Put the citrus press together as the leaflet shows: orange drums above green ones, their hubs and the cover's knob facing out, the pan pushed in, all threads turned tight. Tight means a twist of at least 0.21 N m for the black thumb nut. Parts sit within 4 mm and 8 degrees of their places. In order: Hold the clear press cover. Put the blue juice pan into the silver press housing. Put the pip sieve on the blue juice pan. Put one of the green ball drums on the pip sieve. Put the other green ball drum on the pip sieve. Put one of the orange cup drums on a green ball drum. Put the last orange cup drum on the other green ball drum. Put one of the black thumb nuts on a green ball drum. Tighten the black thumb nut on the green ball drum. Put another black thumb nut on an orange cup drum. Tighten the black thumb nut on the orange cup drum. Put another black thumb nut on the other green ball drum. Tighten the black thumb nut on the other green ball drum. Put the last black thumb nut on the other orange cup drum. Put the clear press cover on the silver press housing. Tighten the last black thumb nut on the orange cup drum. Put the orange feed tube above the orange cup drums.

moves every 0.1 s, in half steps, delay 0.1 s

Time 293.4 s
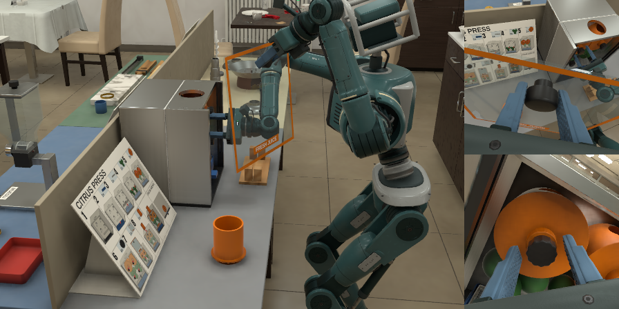C524 R475665674401500512509432573051e538620728 L518591588441568543559501580035e577622546

R562500500504500500500e513468477
R562500521504500495500e515462494
R556500551501500486500e520450528
R546500580496502472500e523446572
R541504596494502460500e531450611
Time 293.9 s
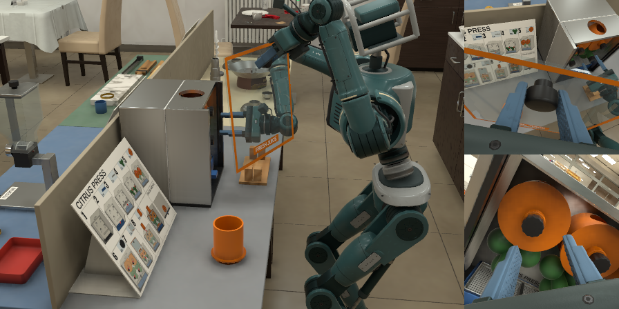C524 R491665679401504512505429570051e541610727 L518591588441568543559501580035e577622546

R533508601495502453500e539468641
R527510606495502450500
R520512608494502448500
R515512606494502448500
R511512603493502449500
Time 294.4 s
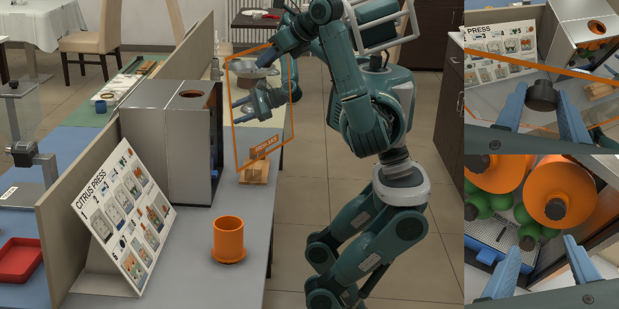C524 R499667706412546512477436574051e554602763 L518591588441568543559501580035e577622546

R505512605494502451500e585508597
R502512606494500451500e575526582
R499510606494500448500e556542569
R494510606494500448500
R493512604494500448500
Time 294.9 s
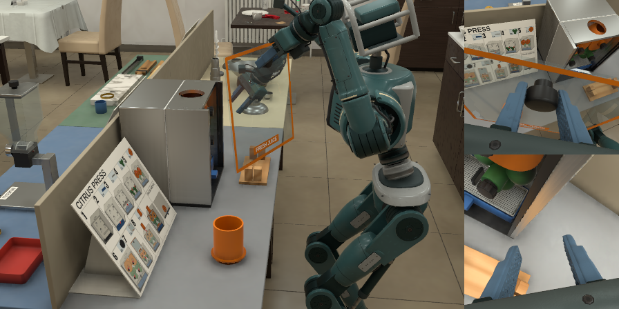C524 R500670735443582509453458578051e575607789 L518591588441568543559501580035e577622546

R492510602494500448500
R491508603494500448500
R490506602495500453500
R488502603497500458500
R490500597499500469500
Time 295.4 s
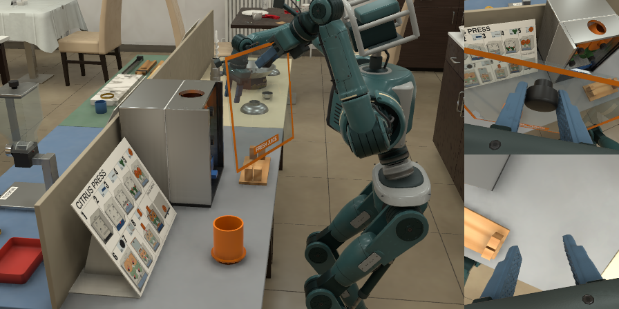C524 R497672762486599503440489580051e574614792 L518591588441568543559501580035e577622546

R492500584e483506494
R495500569501500497500e498502501
R497498552
R498500533
R499500514
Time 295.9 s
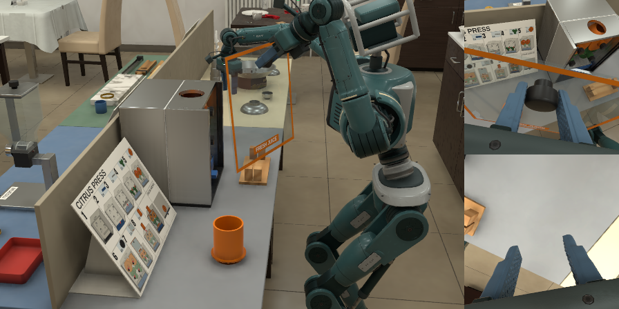C524 R495672783500600501439499579051e570616791 L518591588441568543559501580035e577622546

hold
hold
L500488504
L496478514
L490464535
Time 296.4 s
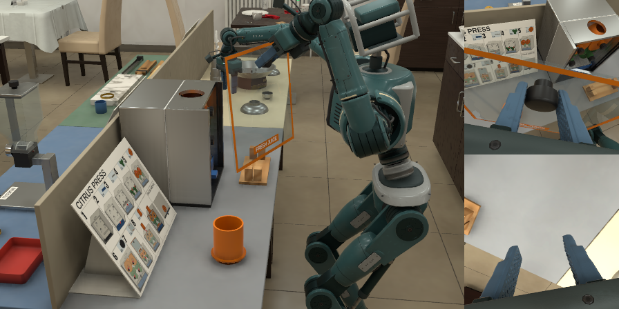C524 R495672785500600502439499580051e570616791 L518590588441568543559501580035e577621546

L483456560
L477456579499496503500
L474460590500492504500
L471468593503486505500
L470474594503482505500e479448541
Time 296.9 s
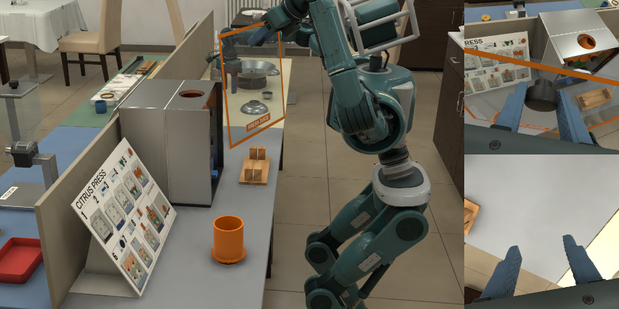C524 R495672785500600502439499580051e570616791 L513580605439567541557502582035e570609553

L468478595501482506500e480446547
L470480594501482506500e478448551
L468486595503480505500e476450556
L468490595503480505500e477452563
L471492596501482506500e479452569
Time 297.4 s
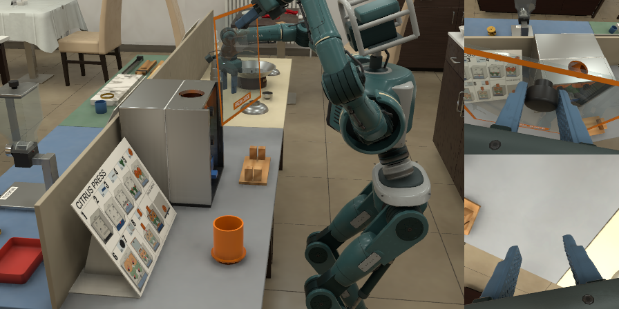C524 R495672785500600502439499580051e570616791 L503576631429564530540502591035e564595567

L471494596500482504500e480454575
L470496594503482505500e480458580
L468498595503482505500e481464586
L470500594503482505500e483468589
L471502596503482505500e484472596
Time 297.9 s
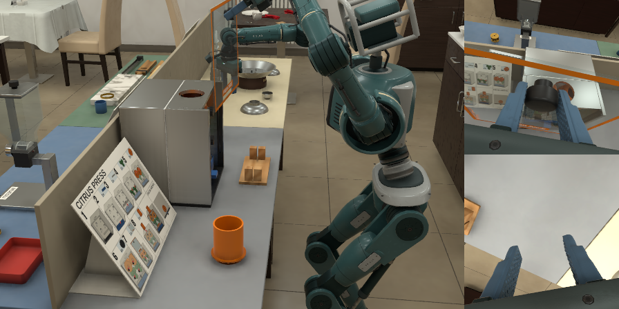C524 R495672785500600502439499580051e570616791 L494575657422560517523502597035e558583588

L472504595503488505500e486482595
L471508593502494504500e486492595
L475510582e486498583
L480508568e489502568
L487506543e495502544
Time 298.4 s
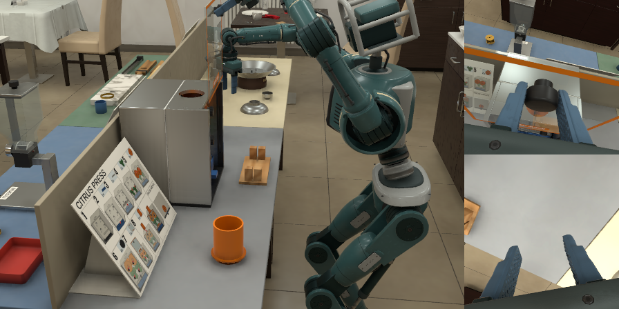C524 R495672785500600502439499580051e570616791 L486577682419558510513501599035e554579613

L494504522e496502523
L499500507e498500508
L501498502e499498503
hold
hold
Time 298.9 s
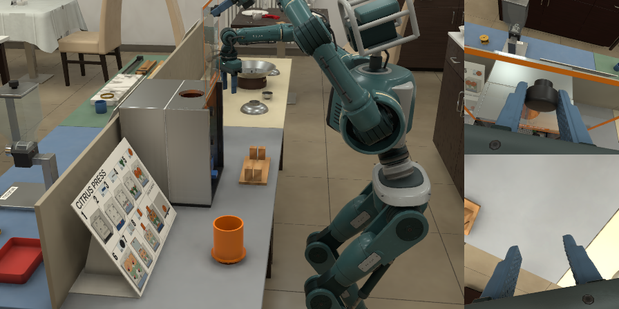C524 R495672785500600502439499580051e570616791 L484579689419557510513501599035e553580620

hold
hold
hold
L503498496
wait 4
L502500504498498501500
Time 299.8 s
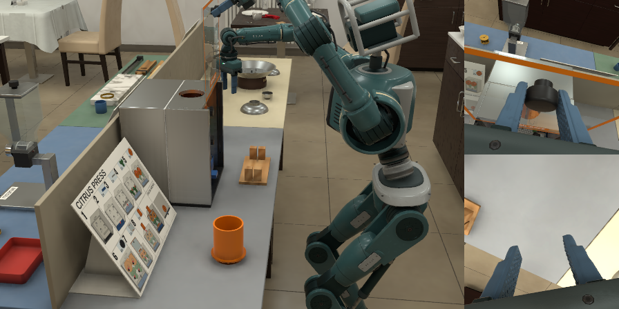C524 R495672785500600502439499580051e570616791 L484579689419558510513501599035e553580619

L501504506496498502500
L502506508495500503500
L503506505495500503500
L503506505
L503506505498500501500
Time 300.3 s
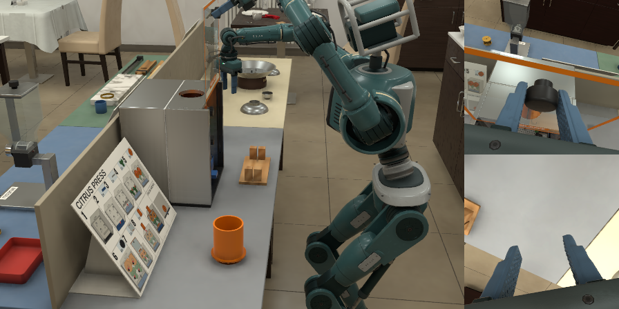C524 R495672785500600502439499580051e570616791 L485581690418557508512504599035e553580621

L501508502
L500510500499500503500
L500508500
L501506502
L503502505
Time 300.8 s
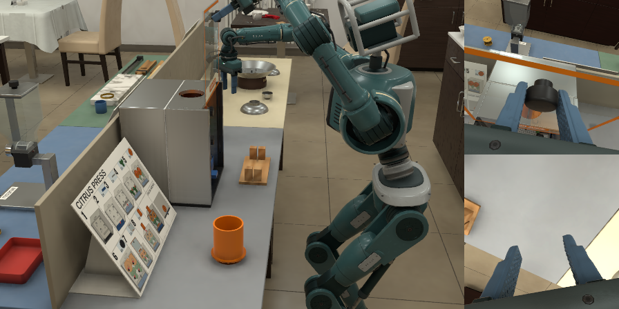C524 R495672785500600502439499580051e570616791 L485583690418557507512505599035e552580620

L503500505
L503500501
L501502497503500501500
L501504493
L501504493503500501500
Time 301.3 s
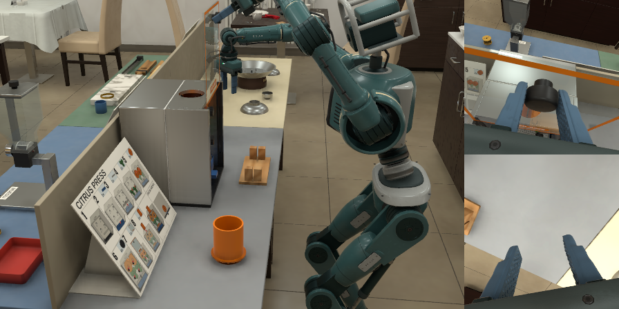C524 R495672785500600502439499580051e570616791 L485585691418557507512505599035e552580620

L501504493503500501500
L500504491504500500500
L500506491
L502506495503500501500
L501506497
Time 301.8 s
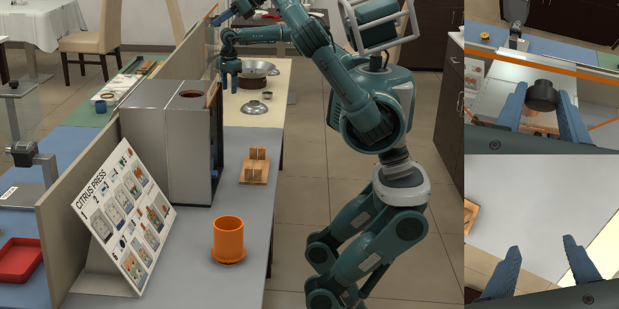C524 R495672785500600502439499580051e570616791 L485587689418557509512501599035e551581616

L502504499
hold
hold
L502516499
L502536499
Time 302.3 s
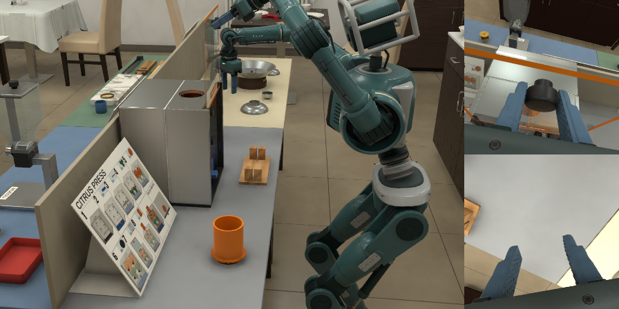C524 R495672785500600502439499580051e570616791 L485588689418557509512501599035e551581615

L500558500
L500568500
L500574500
L502574499e489512488
L502576499e488512491
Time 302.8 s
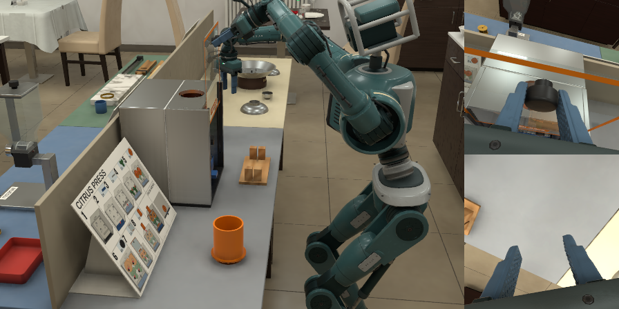C524 R495672785500600502439499580051e570616791 L484604688418556510512501599035e547585611

L502576499e484514493
L500576500e482516496
L500576500e484516500
L500580500e482518501
L499576498e481520503
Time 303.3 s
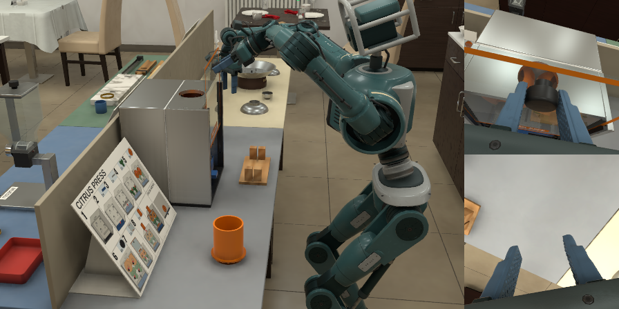C524 R495672785500600502439499580051e570616791 L484625688418556510512501599035e543589609

L499576498e481522506
L499574498e480522509
L499564498499500498500e483518507
L499548498
L499532498
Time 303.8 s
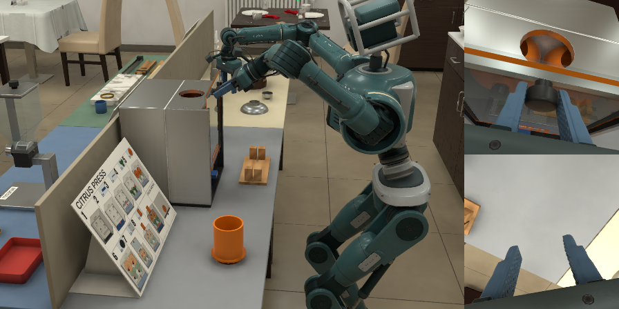C524 R495672785500600502439499580051e570616791 L485646688418557509512501599035e538594611

L499520498
L499512498
L499508498
hold
hold
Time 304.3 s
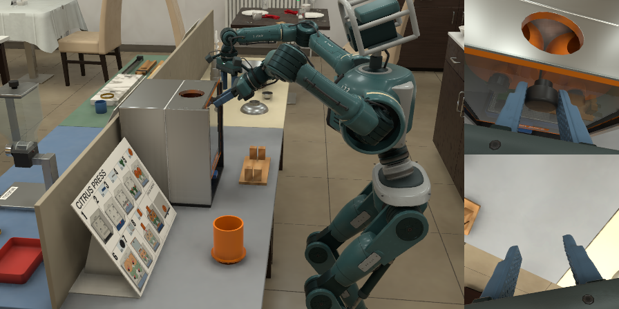C524 R495672785500600502439499580051e570616791 L485652688418557509512502599035e536597612

L500498500
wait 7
L500500500500500500521
hold
hold
hold
hold
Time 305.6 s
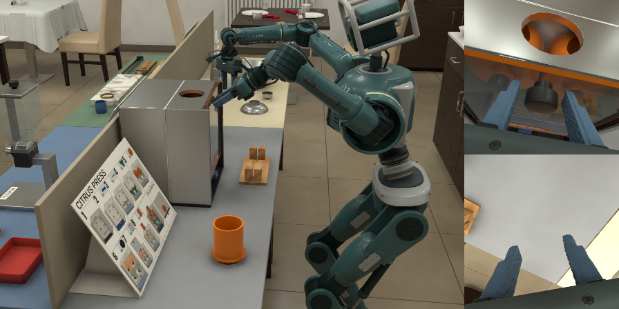C524 R495672785500600502439499580051e570616791 L485652688418557509512502599056e536597612

hold
L504498500
L519488497
L536474494
L547466495
L549466494
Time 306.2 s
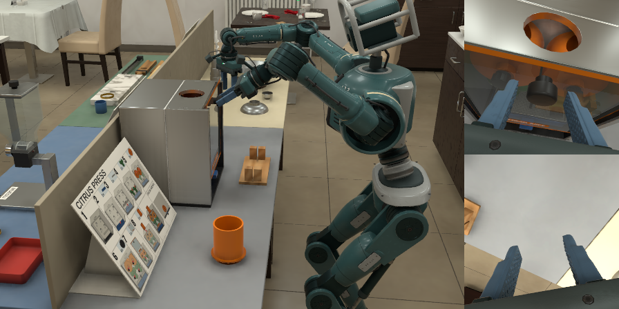C524 R495672785500600502439499580051e570616791 L489649688418557509512502599056e537595611

L541470496
L529480498500498500500
L513490499
hold
L500500500
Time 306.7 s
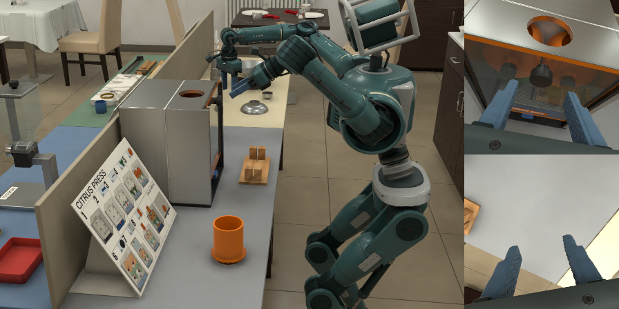C524 R495672785500600502439499580051e570616791 L498642687418557509511501599056e541590610

hold
hold
L500500500
hold
L498500501
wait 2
L502500499500500500540
L506498499500500500540
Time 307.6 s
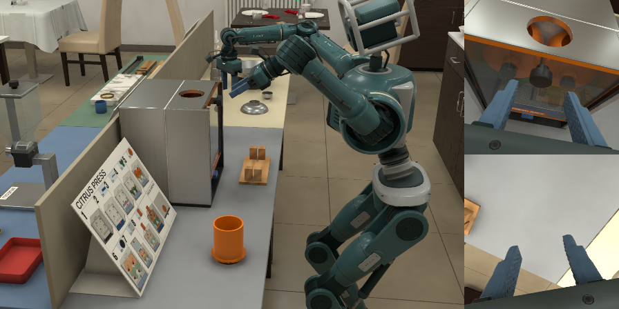C524 R495672785500600502439499580051e570616791 L498642687418557509511501599056e541590610

L511496494500498500540
L517500472501496497540e512490480
L521508447502494495534e515494460
L520524420503484489500e510504444
L516538404506474483500e506514440
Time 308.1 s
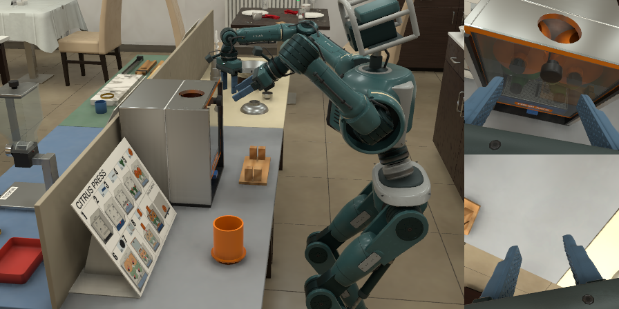C524 R495672785500600502439499580051e570616791 L501643681419558507509501600094e543589605

L510546401506470483500e505518438
L507550400506468483500e504524441
L505552401505466484500e505526443
L503552402503466485500e506528444
L502552403504466486500e506532449
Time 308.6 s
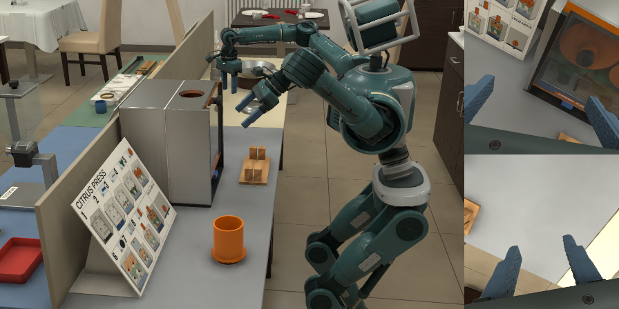C524 R495672785500600502439499580051e570616791 L505655654429570490481495598110e545595588

L500554404502464487500e506532449
L500556404500464488500e506534453
L498556405500464491500e507534455
L499556407499464494500e507536459
L499556407497464495500e508536466
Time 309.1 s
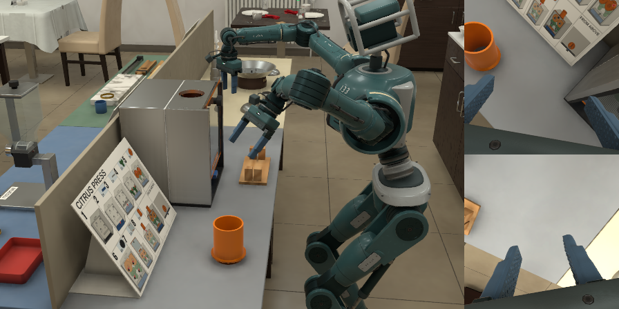C524 R495672785500600502439499580051e570616791 L505670628444577470450497586110e547604574

L495556409495464496500e506550460
L495558409495464498500e504562457
L494560410496468500500e511556457
L493560413496474500500e516560459
L491554425496484500500e521564459
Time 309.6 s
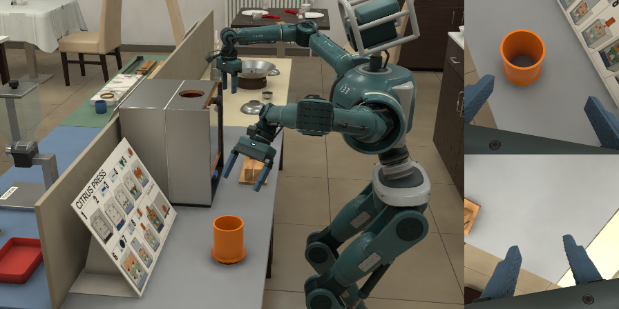C524 R495672785500600502439499580051e570616791 L504686603459577451424501565110e549618563

L491546441e525558463
L491534459e522546474
L493524474e515534482
L496512489e509518491
hold
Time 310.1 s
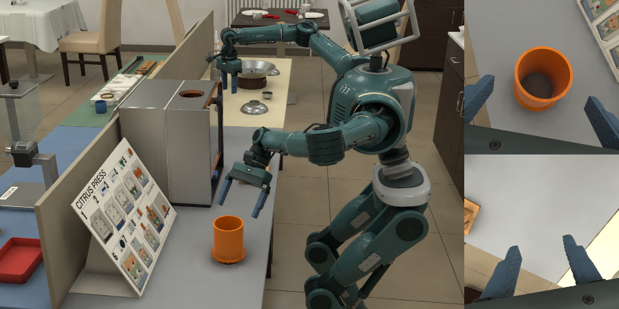C524 R495672785500600502439499580051e570616791 L502697588463576447420503560110e555631554

hold
hold
L495508496
L491518491
L485526485
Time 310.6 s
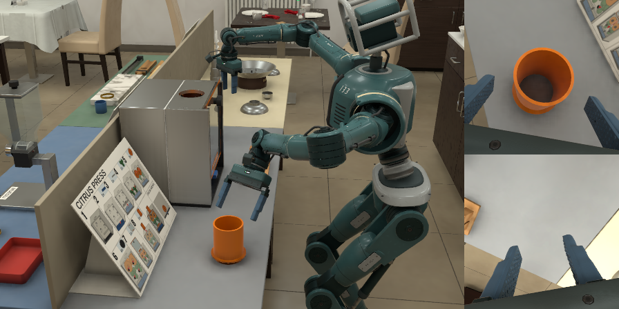C524 R495672785500600502439499580051e570616791 L502699587463576447420503560110e555632553

L483530482500502500500
L484532479e504524495
L485528481e507522492
L488524482
L491520487
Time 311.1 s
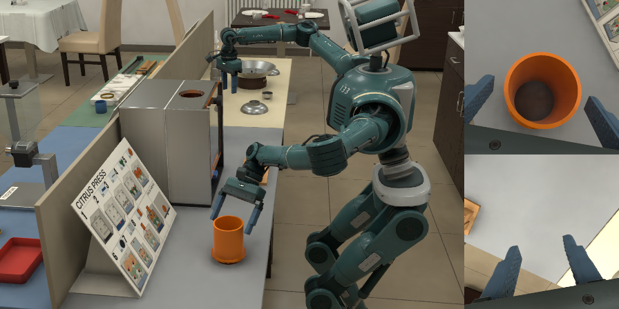C524 R495672785500600502439499580051e570616791 L497707582462576447421503561110e556637552

L492516490
L494510494
L496506497
hold
hold
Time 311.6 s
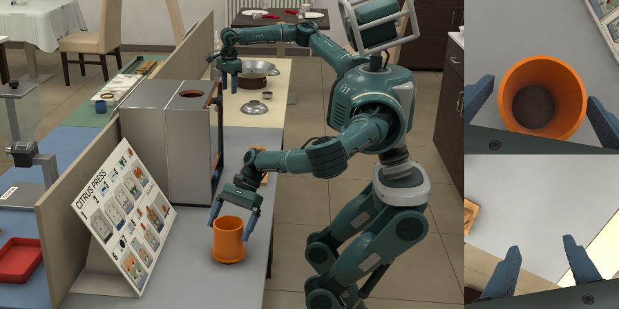C524 R495672785500600502439499580051e570616791 L496710580462576447421503561110e556638552

hold
L500498500500500500460
L500500500500500500460
L500500500500500500460
L500500500500500500460
L500500500500500500460
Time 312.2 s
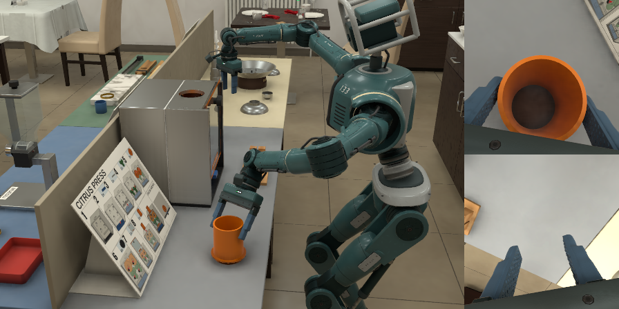C524 R495672785500600502439499580051e570616791 L496710580462576447421503561086e556638552

L500500500500500500460
L500500500500500500490
L500500500500500500490
L498486501500500500490
L497464504
L494436510500504500500
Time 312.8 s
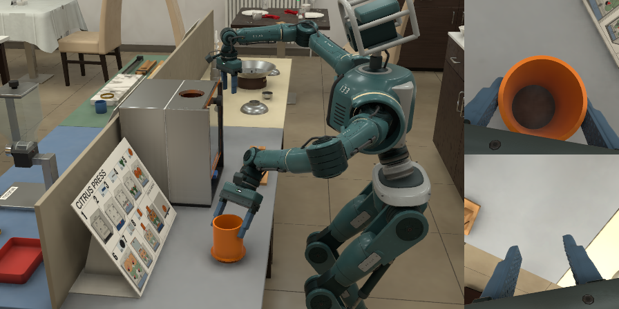C524 R495672785500600502439499580051e570616791 L496708581462576447421503561083e556638552

L488412520500510500500
L481402531500516500500
L476402539500520500500e498464505
L473406542500522500500e492462511
L470408546500522500500e486462517
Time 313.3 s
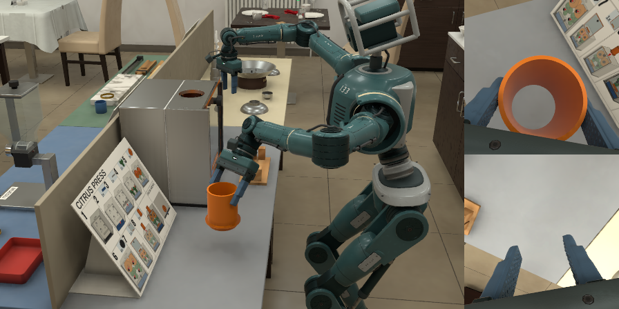C524 R495672785500600502439499580051e570616791 L491684588456577453430503571083e557631552

L470410549500522500500
L472410552498522501500
L473410554498522501500
L473412554500522500500
L474412556501522502500e483458532
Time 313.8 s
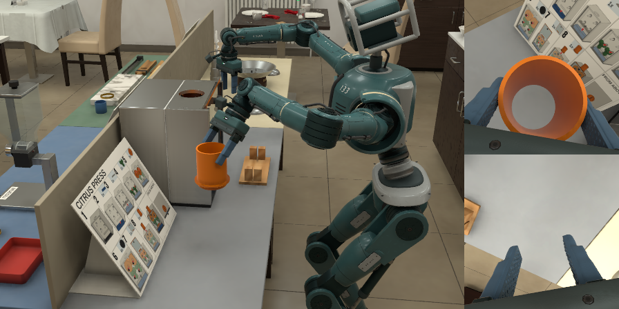C524 R495672785500600502439499580051e570616791 L483660602448577463446503584083e553621558

L473414558501522502500e486456533
L475414562500522500500e481458540
L476418564500522500500e480460543
L476420568501522502500
L476422573501522502500
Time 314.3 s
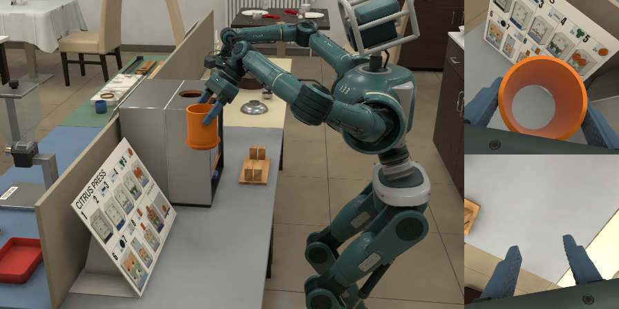C524 R495672785500600502439499580051e570616791 L475637619442578476464503593083e547610568

L478426576498522501500
L478432581498522501500
L479438587501522502500
L479444591501524502500
L481456595501522502500
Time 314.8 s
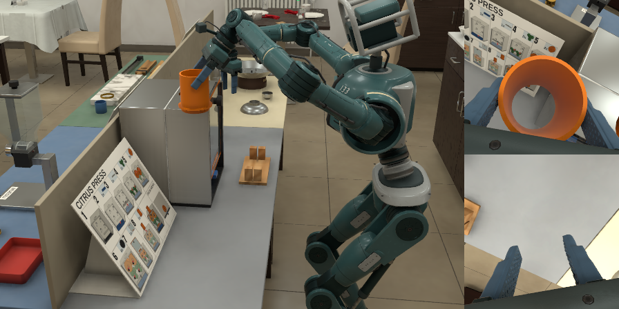C524 R495672785500600502439499580051e570616791 L469618641438578488485503599083e541601585

L483466601501522502500
L484478604501522502500
L485490606500522500500
L486504608500520500500
L487516605501518502500
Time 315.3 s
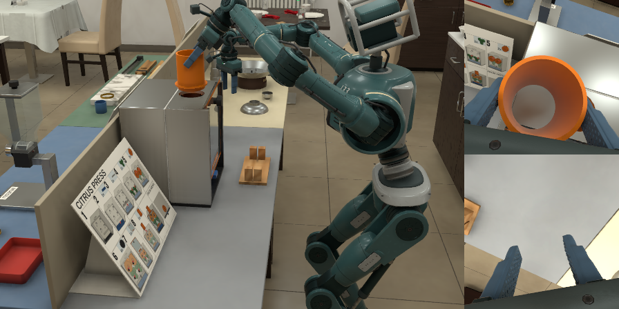C524 R495672785500600502439499580051e570616791 L465612669437578502506502600083e536597606

L490524594501512502500
L492528577
L496526555
L498520533
L498512517
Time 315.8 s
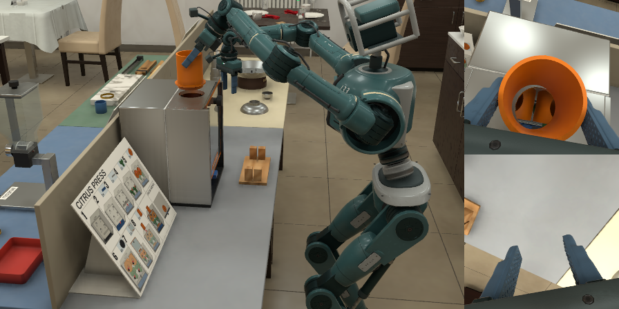C524 R495672785500600502439499580051e570616791 L462618690437577506512502599083e533600624

hold
hold
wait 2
L502500499
L502504499
L503508501e502496495
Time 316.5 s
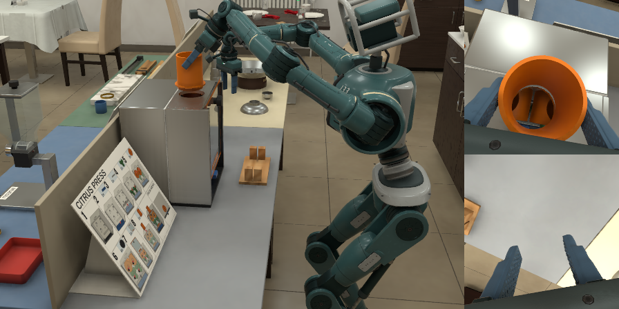C524 R495672785500600502439499580051e570616791 L462620691437577507512502599083e533601626

L503512501e502496495
L504510500498502501500
L504510500
L502510499500500500500
L502510499
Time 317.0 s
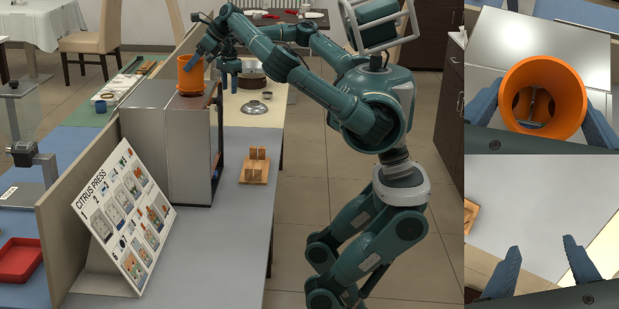C524 R495672785500600502439499580051e570616791 L463622691436577506513503599083e533601624

L500510500
L500510500
L500510500
L500510500
L500510500
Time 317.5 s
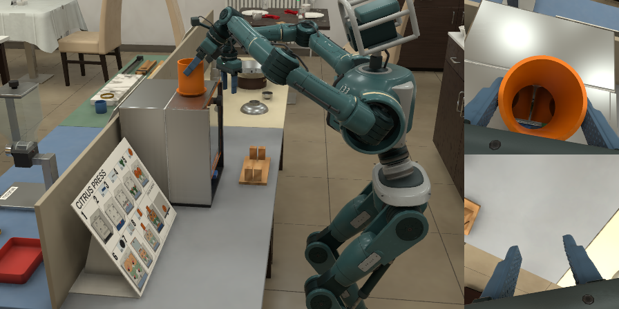C524 R495672785500600502439499580051e570616791 L463626691437577506513502599083e532602623

L502510499
L502510499
hold
L500502500
hold
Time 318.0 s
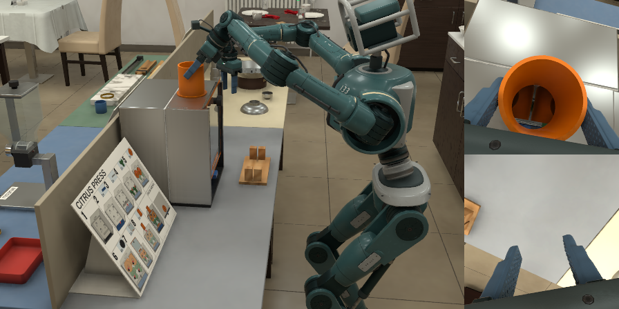C524 R495672785500600502439499580051e570616791 L463628691436577507513502599083e532603622

hold
L500502500500500500522
hold
hold
hold
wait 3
